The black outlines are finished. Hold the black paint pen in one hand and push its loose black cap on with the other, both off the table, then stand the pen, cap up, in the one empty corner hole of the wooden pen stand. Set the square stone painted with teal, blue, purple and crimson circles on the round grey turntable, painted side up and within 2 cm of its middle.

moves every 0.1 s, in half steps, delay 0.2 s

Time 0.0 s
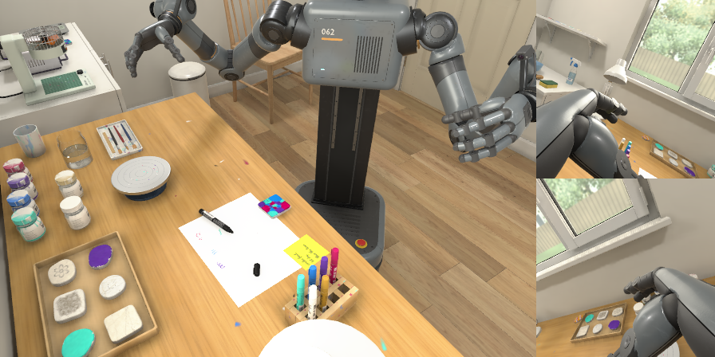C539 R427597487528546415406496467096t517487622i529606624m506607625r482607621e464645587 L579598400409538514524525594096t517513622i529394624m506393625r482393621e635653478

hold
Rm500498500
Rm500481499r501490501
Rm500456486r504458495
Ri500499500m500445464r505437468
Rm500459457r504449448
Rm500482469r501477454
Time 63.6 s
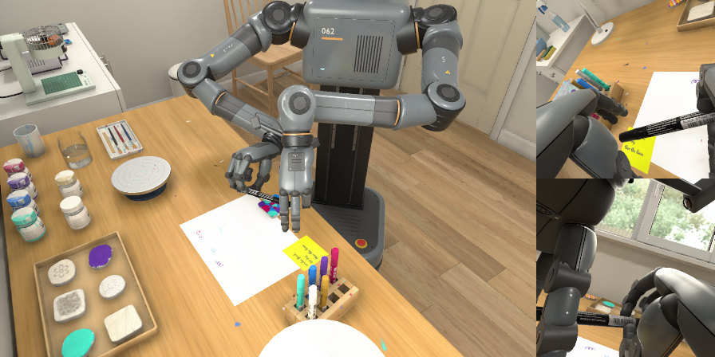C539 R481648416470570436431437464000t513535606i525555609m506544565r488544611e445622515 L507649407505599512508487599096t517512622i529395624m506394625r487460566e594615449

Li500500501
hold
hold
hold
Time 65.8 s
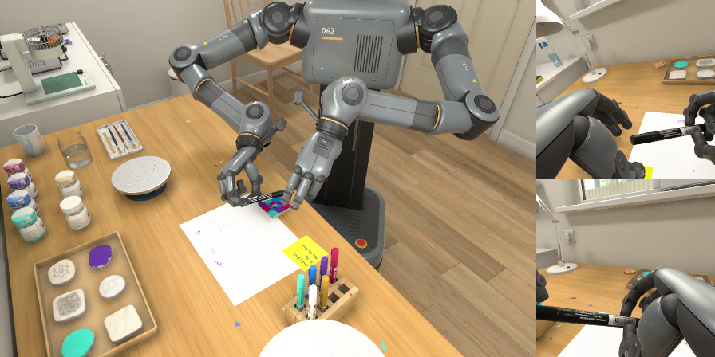C539 R482651410527571435420478443000t513535606i525555609m506544565r488544611e438617528 L508637405467594502531509595047t517485624i526421625m506421624r487460566e616623450

R514502489500482467500 L506482501492514524500r500500501
R514502489498484468500 L506482501491514527500
R517502489498484468500 L506482498491514527500
R518500491500484469500 L504484500492514524500
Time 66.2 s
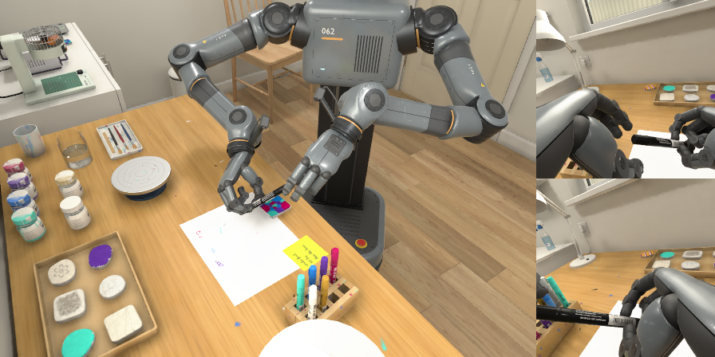C539 R486652407551562440425498434000t513535606i525555609m506544565r488544611e437616530 L509633405449586501538522590041t517481624i526424625m506424624r487460567e624628453

R513498494500490481500 L503490501495508515500
hold
hold
R500500500500500500500
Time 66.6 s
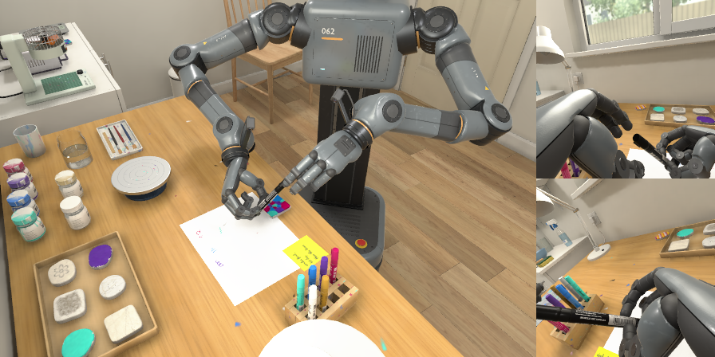C539 R490652405568549446433512426000t513535606i525555609m506544565r488544611e437618531 L509629405436577501541533585043t517483624i526423625m506423624r487460567e630632457

hold
L500500500500502500500
L496496500504506500500
L490492499510508501500
L488490500512510500500
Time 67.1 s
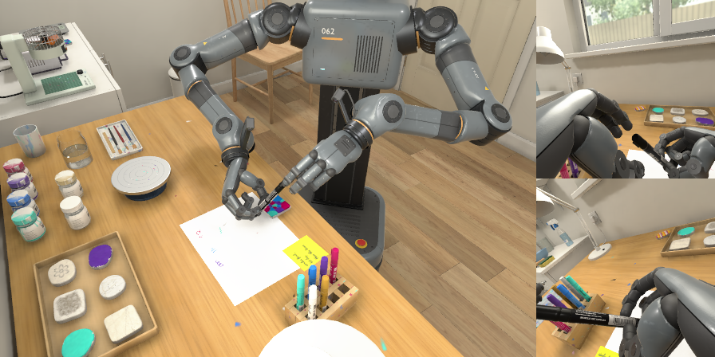C539 R490652405569549446434512426000t513535606i525555609m506544565r488544611e437618531 L509629405436577502542533585043t517483624i526423625m506423624r487460567e630632457

L488492500512510500500
L494494502509506499500
hold
hold
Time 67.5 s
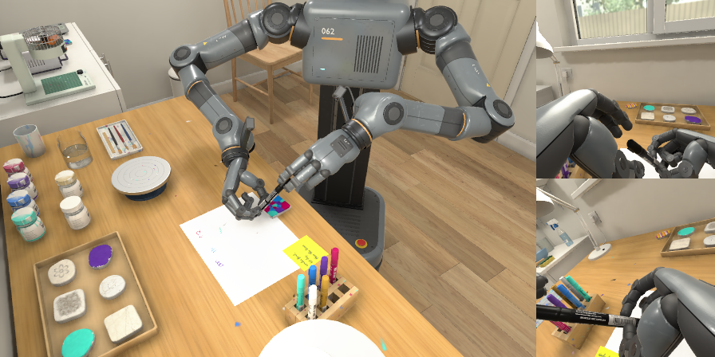C539 R490652405569549446434512426000t513535606i525555609m506544565r488544611e437618531 L507627406436576513548526584043t517483624i526423625m506423624r487460567e628627454

hold
L499500498495498496500t500495500i499506500m500505500
L496502498491496494500
L490504499491494494500t500495500i499506500m500505500
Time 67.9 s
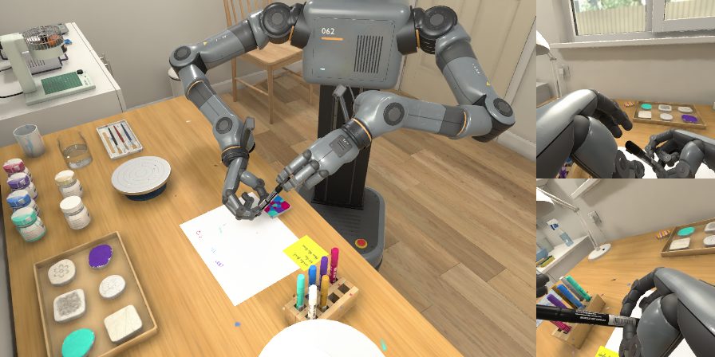C539 R490652405569549446434512426000t513535606i525555609m506544565r488544611e437618531 L507627406437576514548525584043t517483624i526423625m506423624r487460567e628627454

L490506499491494494500t500496500i499506500m500505500
L490506499t500496500i499506500m500505500
L493508500t500496500i499506500m500505500
Lt500495500i499507500m500505500
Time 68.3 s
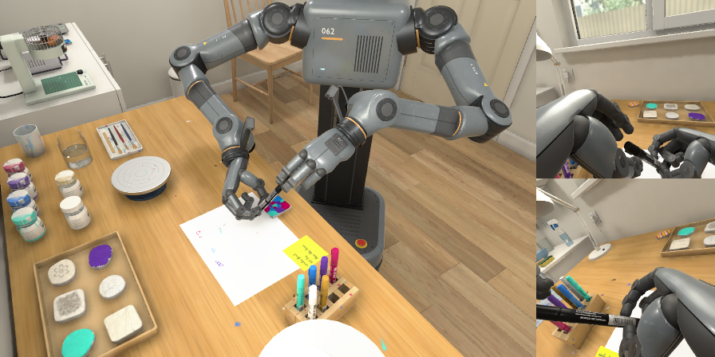C539 R490652405569549446434512426000t513535606i525555609m506544565r488544611e437618531 L505628405440580507546528584031t517478624i526431625m506429624r487460567e626627453

Lt500495500i499507500m500505500
Lt500495499i499507499m500505500
Lt500495500i499507499m500505500
Lt500495500i499506500m500505500
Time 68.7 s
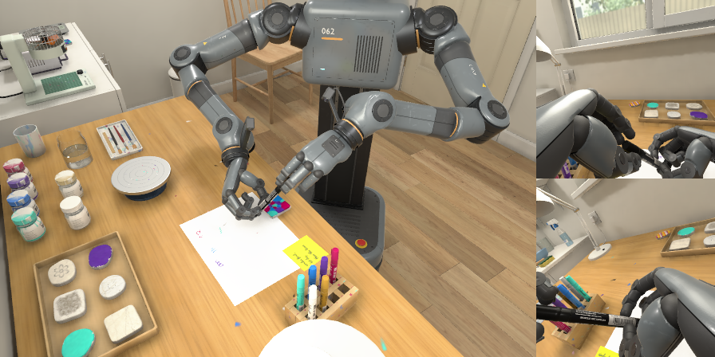C539 R490652405569549446434512426000t513535606i525555609m506544565r488544611e437618531 L504629405440580506546528584019t517472624i525439625m506436624r487460567e625628453

Lt500501500i500503500m500505500
Li500499500m500505500
L498500501499500498500i500499499m500505500
Lm500505500
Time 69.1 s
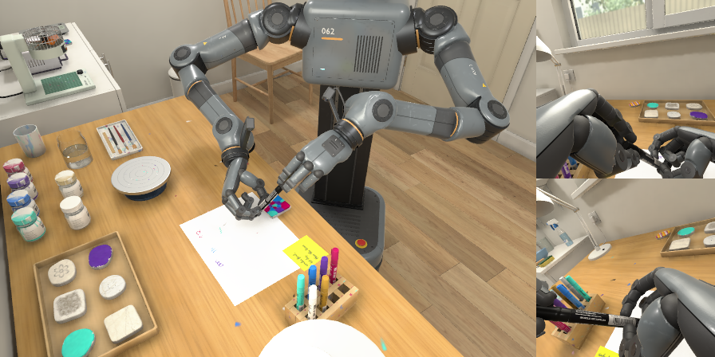C539 R490652405569549446434512426000t513535606i525555609m506544565r488544611e437618531 L505629405440580506546528584010t517469624i524444625m506442625r487460567e625628453

Lt500495499i500504499m500500499
Lt500491498i499506499m500501498r500500498
Lt500490498m500501498r500500497
Lt501492498
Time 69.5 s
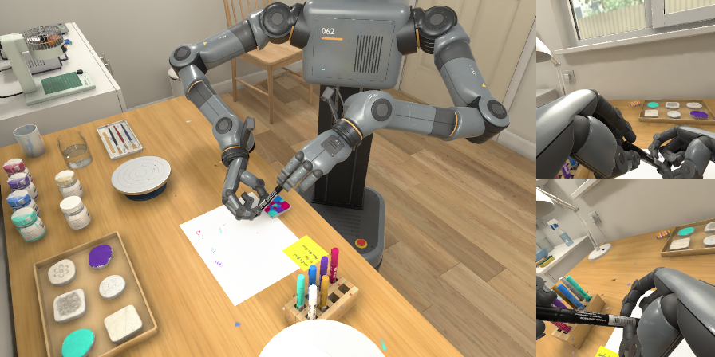C539 R490652405569549446434512426000t513535606i525555609m506544565r488544611e437618531 L504629405441581506546528584008t517469623i524445625m506446624r487460567e625628453

Li500506498m500503499r500500497
Lr500500497
Li499507498r500500497
Rt506511495i499490494r500499500
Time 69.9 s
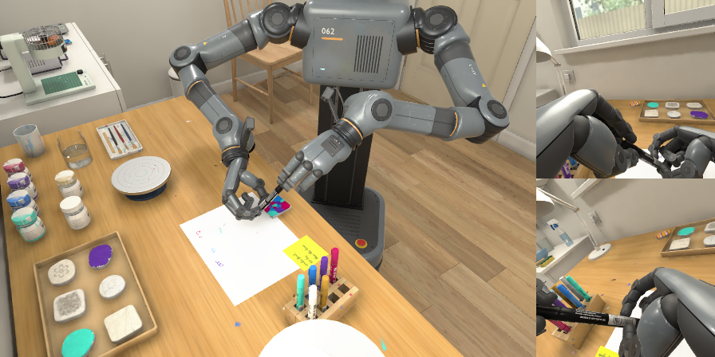C539 R490652405569549446434512426000t513535606i525555609m506544565r488544611e437618531 L504629405441581506546528584006t517467623i524445625m506446624r487460564e625628453

Rt505508500i499493500r500498499 Lt501492498r500500497
Rt502496511i501511513m500500503r500496495
Rt502472518i503536517m500500506r500491476
Rt497458512i504545510m500500506r500494467 Lr500499498
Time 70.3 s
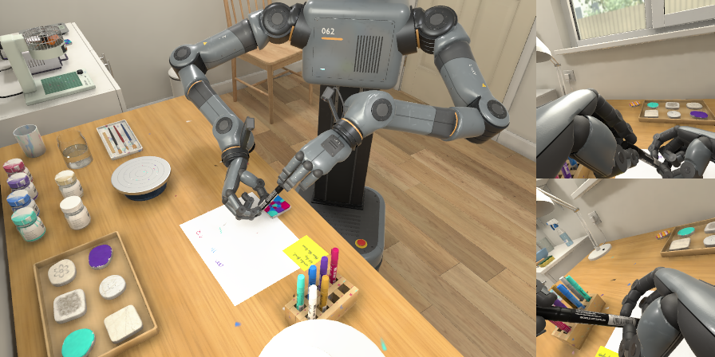C539 R490652405569549446434512426000t513534607i525555610m506544565r488543610e437618531 L504629405441581506546528584005t517468623i524446625m506447624r487459560e625628453

Rt502461504i503537500m500500506r499501468
Rm500500505r499504482
Rt504490498 Lt502491498r500499499
Rr500502496
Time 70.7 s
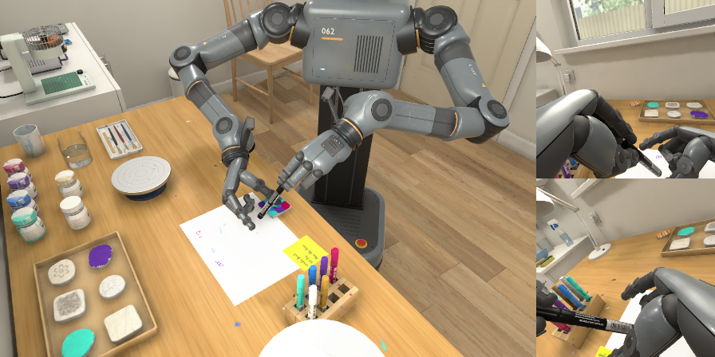C539 R490652405569549446434512426063t514493623i529602625m506544572r487537573e437618531 L504629405441581506546528584005t517468623i524446625m506447624r487459557e625628453

hold
Li499507497
Rt500501500i500499500 Lr500499500
R489496512t500506501i499494501 L507490500e508490497
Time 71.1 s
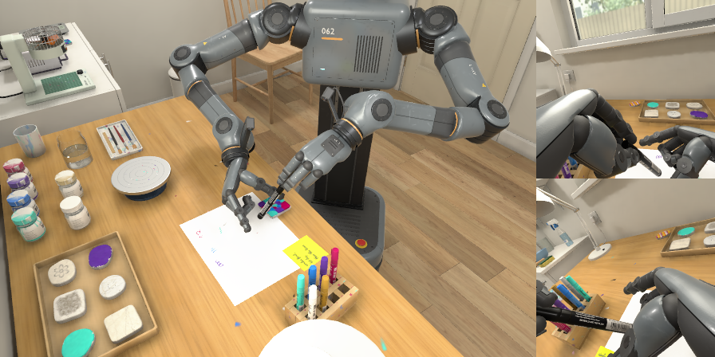C539 R490652405569549446434512426070t517488622i529605624m506544575r487540568e437618531 L504629405441581506546528584005t517468623i524446625m506447624r486458557e625628453

R474490526501498502500t500511501i499489501 L514476500t501490497e514484496
R474488533501490509500t500509501i499486501 L520462494501500497500e514474491
R484490531500480519500t500507500i500494500 L524456485501498494500i499508497e510466486
R496496531499474524500t500506500i500495500 L525452472501496490500t502490497
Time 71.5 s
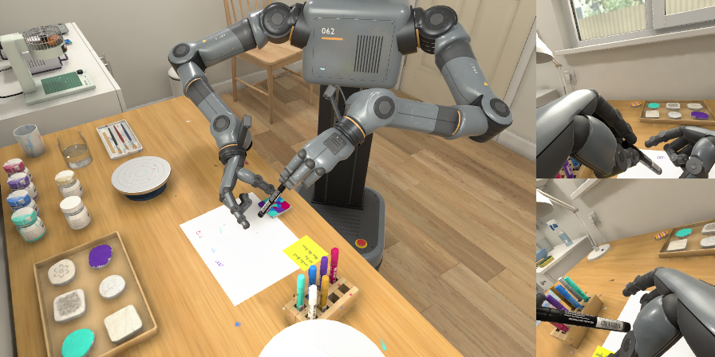C539 R487651407569549447434512426061t517494623i528599625m506544575r487540567e436615533 L506627405441581506546528584005t517468623i524446625m506447624r486457557e626626453

R504502533500474526500t500507501i500495501r500500499 L526452460500496486500
R511504533500474526500t500503500i500499500 L525450453501496483500
R515506531500474526500i500500499 L526450451503496482500
R515506528501474523500 L527452450500496481500t502489497
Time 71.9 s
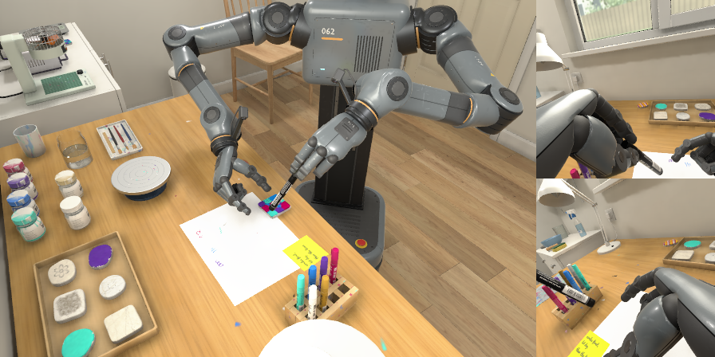C539 R486651415568560458446503416047t517503624i527589625m506544575r487540567e433604537 L511618399447584505546525585005t517467623i524446625m506447624r486457557e627617449

R516504525501474523500 L528456447500496481500
R516504525500474526500 L530462446500496481500
R514504526500474526500 L530466443502496480500
R515506528500474526500 L532476442502494480500
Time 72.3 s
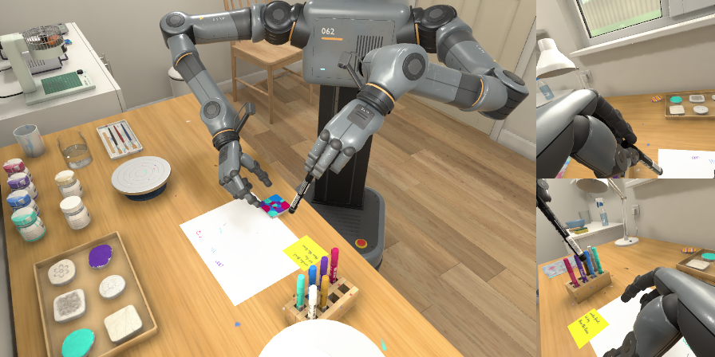C539 R489652422562574472466494406046t517504623i527589624m506544575r487540566e433593537 L518607386460592504547516587005t517467623i524446625m506447624r486457557e622603445

R518506531500474526500 L532482439500494481500
R520508535500474526500 L534490438500496481500
R519510533502474525500 L534496438500496481500
R519510530502474525500 L533510441500494481500
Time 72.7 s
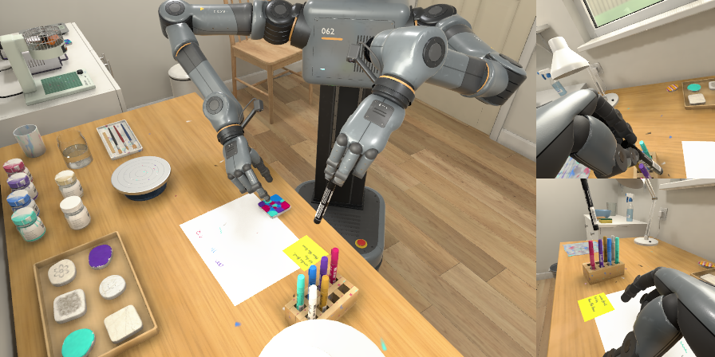C539 R492654429550585483486489402046t517504623i527589624m506544575r487540566e433585537 L525602373474596504546509588005t517467623i524446625m506447624r486457557e615593444

R517510527500472526500 L528526447500494481500i499509496m500502500
R515512524500472526500 L519546462
R515512519500474526500e506474484 L507562481500500496500
R514510515500474526500 L501568494499500498500
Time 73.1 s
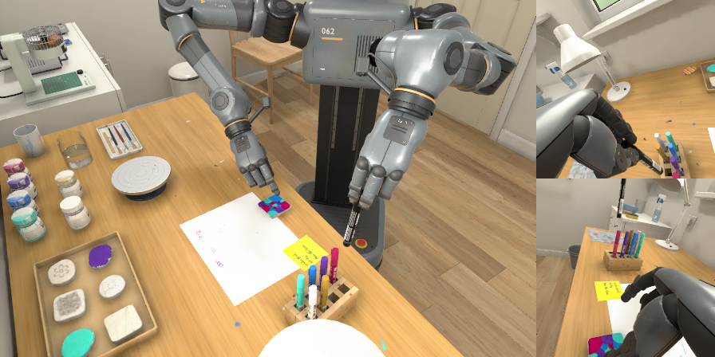C539 R495657436536593493508489401046t517504623i527589624m506544575r487540566e435580535 L532606361487599504544503590005t517467623i524446625m506447624r486457557e608590444

R512510511500474526500 L497564499
R508512509500474526500 L497556502e514524500
R506514506500474526500 L495548503
R506518501501474523500 L497538502
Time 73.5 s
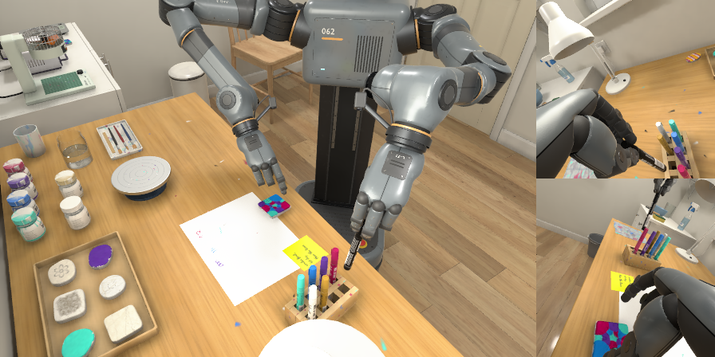C539 R497659439519598498529493405046t517504623i527589624m506544575r487540566e436576531 L532620360488599503544502590005t517467623i524446625m506447625r486457557e610597444

R504526500501476523500 L498534501
R504520500500482519500 L498522501
R503508501
hold
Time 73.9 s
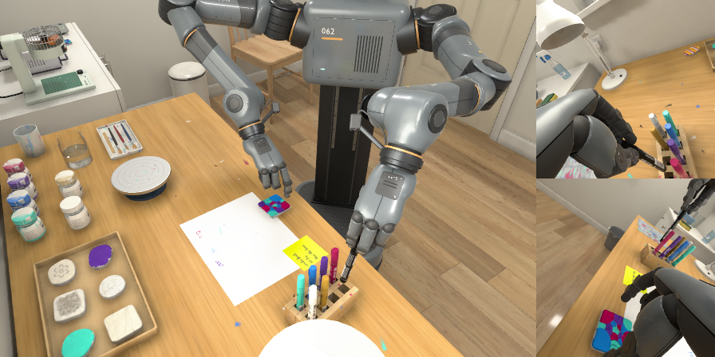C539 R497663439503600501545499411046t517504623i527589624m506544575r487540566e438574526 L532627360488599503544503590005t517467623i524446625m506447625r486457557e611600444

hold
R500500500
hold
hold
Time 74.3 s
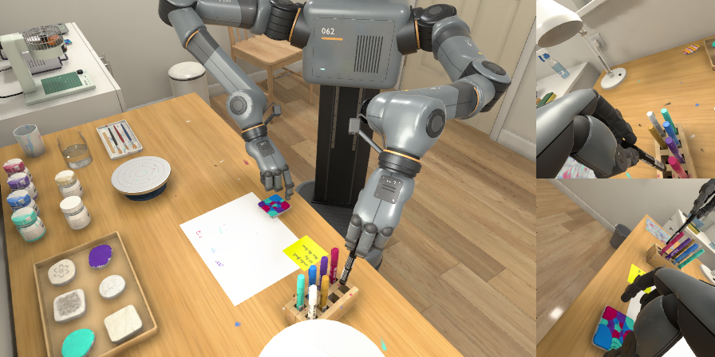C539 R497664439499600501549501413046t517504623i527589624m506544575r487540566e438574524 L532628361488599503544503590005t517467623i524446625m506447625r486457557e611600444

R502500499
hold
hold
R500500500 L497508507496500493500
L491514513492500488500
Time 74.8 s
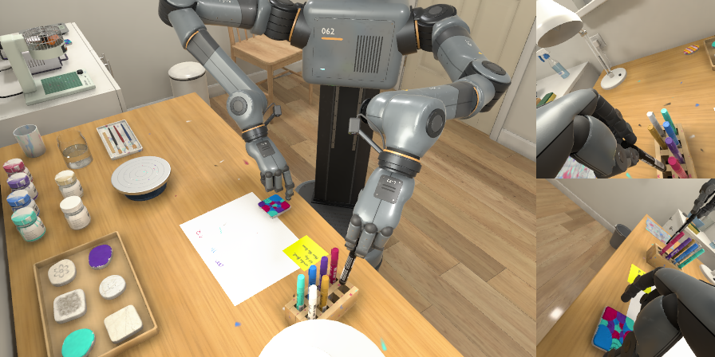C539 R498664439499600501549501413046t517504623i527589624m506544575r487540566e438574524 L532628361488599503544503590005t517467623i524446625m506447625r486457557e611600444

L489518516490500485500
L488516515493500485500
L494512509496500490500
L498504504498500497500
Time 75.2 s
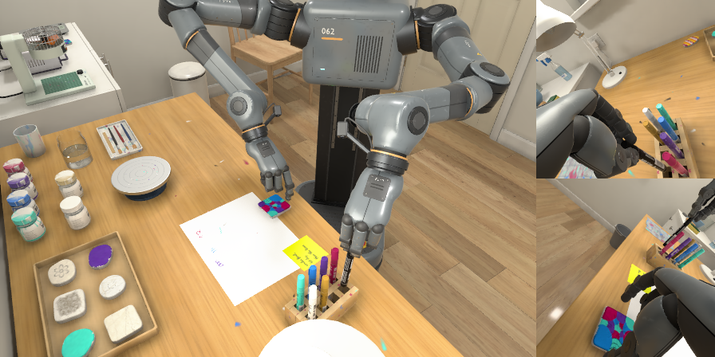C539 R497664439499600501549501413046t517504623i527589624m506544575r487540566e438574524 L530631363496600498544504590005t517467623i524446625m506447625r486457557e611601444

hold
hold
hold
hold
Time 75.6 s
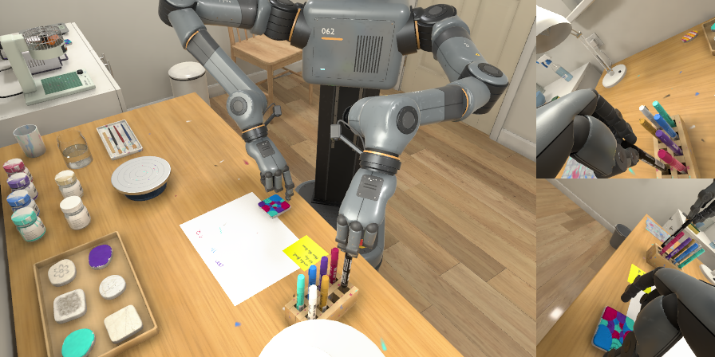C539 R498664439499600501549501413046t517504623i527589624m506544575r487540566e438574524 L530632364499600497544504590005t517467623i524446625m506447625r486457557e610601444

R500502500 L500502500
R499504498 L500506500499500498500
R498504497 L500510500
R498504497 L500512500
R500504496 L500510500
R500504496 L500510500
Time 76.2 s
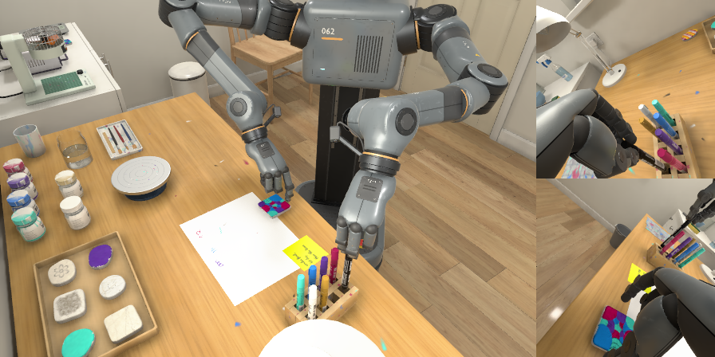C539 R497665439499600501549501413046t517504623i527589624m506544575r487540566e438575523 L530633364500600496544504590005t517467623i524446625m506447625r486457557e610602444

R498504497 L500510500
R498504497 L500510500
R498506497 L500510500
R498506497 L500510500
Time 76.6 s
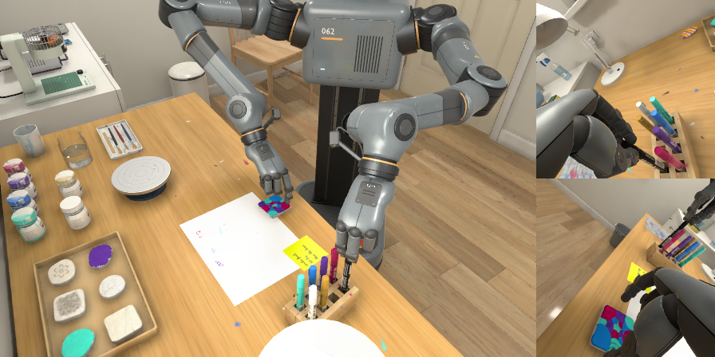C539 R497666438499600501549501413046t517504623i527589624m506544575r487540566e438575523 L530636364500600496544504590005t517467623i524446625m506447625r486457557e610603444

R498504497 L500510500
R500504496 L500510500
R500504496 L500510500
R498504497 L500510500
